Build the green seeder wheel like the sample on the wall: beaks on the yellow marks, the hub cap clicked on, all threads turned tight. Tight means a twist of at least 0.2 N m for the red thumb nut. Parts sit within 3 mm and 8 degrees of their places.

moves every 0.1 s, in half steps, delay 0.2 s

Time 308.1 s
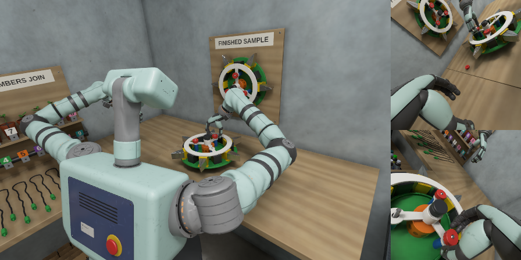C524 R507600462500600500412500547033t513516604i520562605m505562605e553585390 L409583486500600499410500456048t513491604i520430605m505430605e335557431

R500496496502464499500
R501496497500486500500t500504500i500496500
Rt500504500i500496500m500496500
Ri500496500m500496500
Rt500503500i500496500m500496500
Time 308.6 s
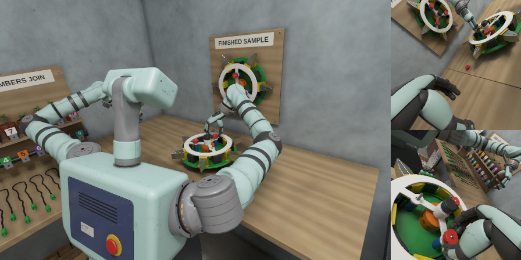C524 R507600462499600500400499507026t513520604i520558605m505559605e545583398 L409583486500600499410500456048t513491604i520430605m505430605e335557431

Rt500504500i500495500m500496500
Rt500501500i500499500m500501500
Rt501512497i499495498m500496498
Rt502524491i498489496m500490495
Rt503531486i498484494m499485493
R502498496m499486494
R501498497t503530487i497484494m499485494
Ri497484494m500485494
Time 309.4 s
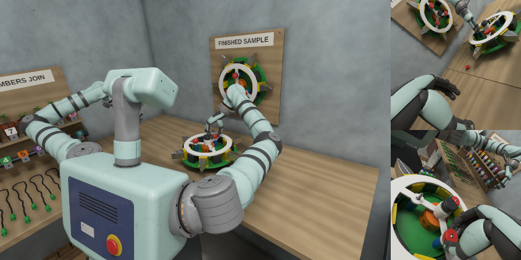C524 R507600462500600500400500507016t513525604i521554605m504554604e545583398 L409583486500600499410500457048t513491604i520430605m505430605e335557431

hold
hold
R501498497500536500500
R501498497500570500500
R503498498500580500500
R502500499500576500500
